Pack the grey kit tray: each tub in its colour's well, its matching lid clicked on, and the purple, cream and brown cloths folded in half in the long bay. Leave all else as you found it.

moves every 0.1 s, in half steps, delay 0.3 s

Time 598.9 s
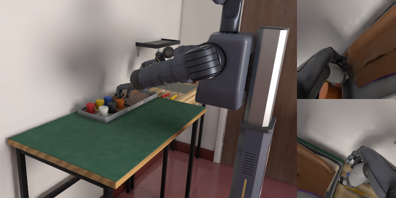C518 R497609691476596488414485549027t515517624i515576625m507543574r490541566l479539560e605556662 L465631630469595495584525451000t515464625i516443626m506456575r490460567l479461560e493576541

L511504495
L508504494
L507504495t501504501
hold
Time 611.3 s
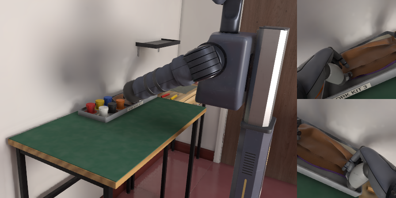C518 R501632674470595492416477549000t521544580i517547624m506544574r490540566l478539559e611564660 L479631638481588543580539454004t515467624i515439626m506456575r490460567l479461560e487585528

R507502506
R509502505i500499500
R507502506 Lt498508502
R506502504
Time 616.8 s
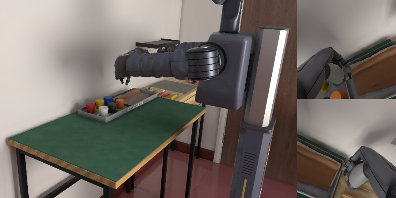C518 R501604687480597486414490550000t521544580i518548625m506544574r490540566l478539559e609553662 L469604636503597524586510450005t515468625i515439626m506456575r490460567l479461560e478559531

R496506495 L501506502499500498500
R493512494 L502510504498500496500
R491514493501500502500 L504514505500500494500
R490518491 L504518505499500492500
R487520490501500502500 L504520505499500492500
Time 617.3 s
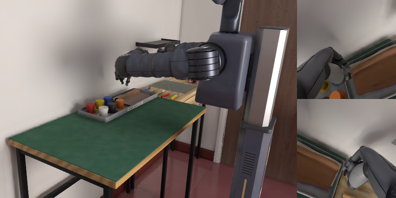C518 R500605686480597486414489550000t521544580i518548625m506544574r490540566l478539559e609553662 L470605636504597524586509450005t515468625i515439626m506456575r490460567l479461560e478560531

R486522488501500502500 L503520507499500492500
R486522488501500502500 L506522508499500492500
R486522488 L506520508499500492500
R486522488503500503500 L505520507500500489500
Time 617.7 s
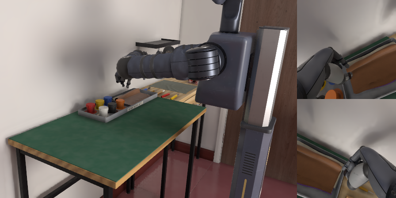C518 R497610684479597486414488550000t521544580i518548625m506544574r490540566l478539559e606555662 L471610638510597522586503450005t515468625i515439626m506456575r490460567l479461560e480562533

R486522488 L505522507500500489500
R486522486501500502500 L505522507499498492500
R486522488 L505520507499498492500
R487522490501500502500 L505522507499500492500
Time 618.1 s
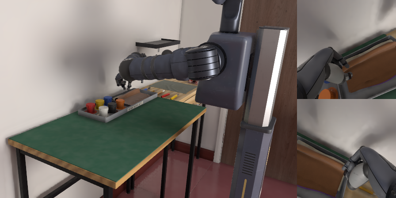C518 R495614682477597488414486550000t521544580i518548625m506544574r490540566l478539559e604556662 L472614639517596522586496450005t515468625i515439626m506456575r490460567l479461560e482564535

R489524494 L500524506500500494500
R490524498 L496526506
R491526504 L491526504
R492526506 L491526504
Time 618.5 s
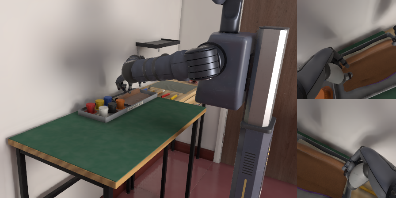C518 R491620680476596488414485550000t521544580i518548625m506544574r490540566l478539559e601559662 L473620641523595521586490450005t515468625i515439626m506456575r490460567l479461560e486567537

R486520508 L488520507
R480512510 L481512512
R479506511 L478506514
R479504513 L477504512
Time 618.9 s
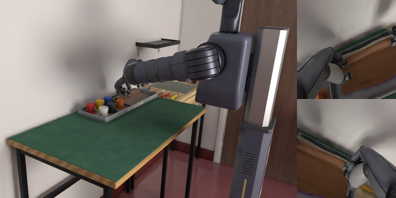C518 R489625681476596488414485550000t521544580i518548625m506544574r490540566l478539559e598562662 L471625642523595521586490450005t515468625i515439626m506456575r490460567l479461560e488569539

R482508510 L480504510
R486510508 L484506509
R491510504 L490508506
R495508504 L494506502
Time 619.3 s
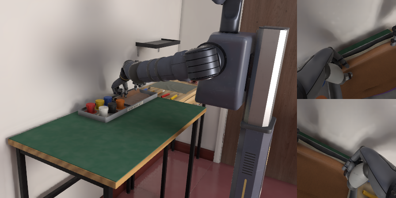C518 R484627684476596488414485550000t521544580i518548625m506544574r490540566l478539559e592563661 L466626645523595521586490450005t515468625i515439626m506456575r490460567l479461560e493568544

L498504501
hold
hold
hold
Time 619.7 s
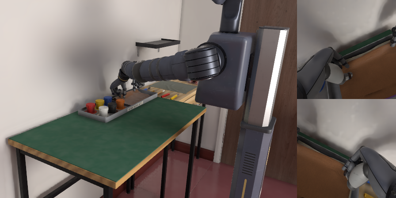C518 R483629684476596488414485550000t521544580i518548625m506544574r490540566l478539559e591564661 L465628646523595521586490450005t515468625i515439626m506456575r490460567l479461560e495568546

hold
Le496488500
hold
Le494482502
hold
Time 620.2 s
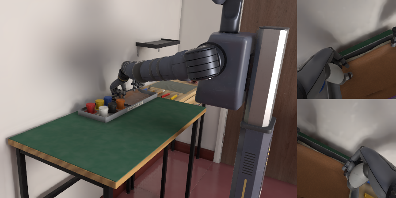C518 R483629684476596488414485550000t521544580i518548625m506544574r490540566l478539559e590564661 L465628646523595521586490450005t515468625i515439626m506456575r490460567l479461560e496568546

Le497484503
L500500500
R498502501 L496500502
R496504502 L496504502
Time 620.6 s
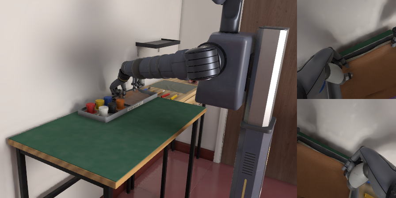C518 R483629684476596488415485550000t521544580i518548625m506544574r490540566l478539559e590564661 L465628646523595521586490450005t515468625i515439626m506456575r490460567l479461560e494565546

R496504502 L496504502
R496504502 L498502501
L498502501
hold
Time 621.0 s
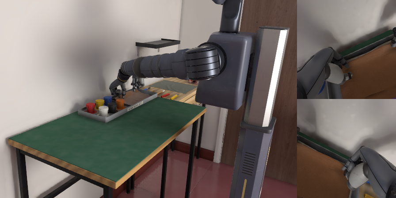C518 R483629685476596488414485550000t521544580i518548625m506544574r490540566l478539559e590565660 L464628646523595521586490450005t515468625i515439626m506456575r490460567l479461560e495564547

hold
R500494500 L500494500
R500488500 L498486501
R500480500 L497480499
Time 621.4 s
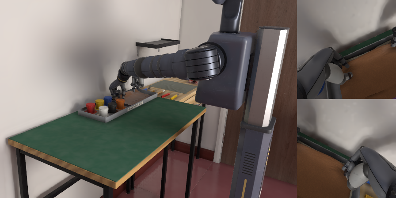C518 R482630685476596488415485550000t521544580i518548625m506544574r490540566l478539559e589565660 L464629647523595521586490450005t515468625i515439626m506456575r490460567l479461560e497564548

R500474500 L499476498
R504468500 L503470497501500502500
R512466502 L503466492500500504500
R520466502 L503468486500500506500
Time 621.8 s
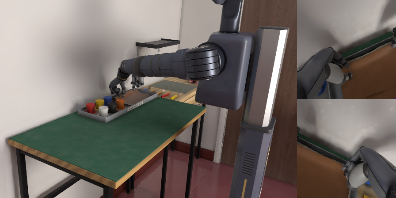C518 R482626685476596488415485550000t521544580i518548625m506544574r490540566l478539559e590563661 L463625647523595521586490450005t515468625i515439626m506456575r490460567l479461560e495562547

R526468504499500498500 L506472484500502506500e466490471
R526470504498500496500 L508472484499502507500e473498477
R526470504e524478505 L508472484499500507500
R526472504497500499500 L506472484501500508500
